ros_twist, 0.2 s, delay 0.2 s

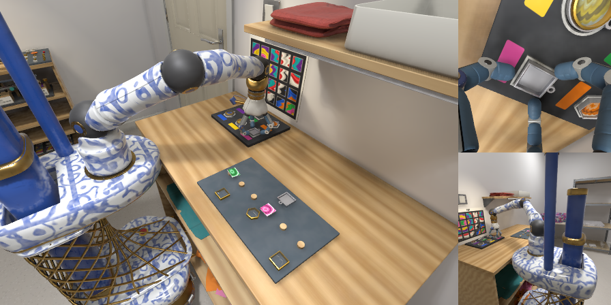R 574 -113 21, -1 0 -100, 100 2 -1, 51, tips 0 -33 134, 29 16 135, -29 17 135. Base. Camera 66 -732 556, 42 66 -63, 84 -55 -2

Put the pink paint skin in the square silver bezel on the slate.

twist: {linear: {x: -0.136, y: -0.112, z: 0.034}, angular: {x: -0.01, y: -0.01, z: -0.73}}
gripper: {position: 0.044}
thumb: {thumb_x: 0.000, thumb_y: 0.008, thumb_z: -0.004}
index: {index_x: -0.010, index_y: -0.004, index_z: -0.002}
middle: {middle_x: 0.008, middle_y: -0.006, middle_z: -0.002}
cmd_vel: {linear: {x: 0.000, y: 0.000}, angular: {z: 0.00}}
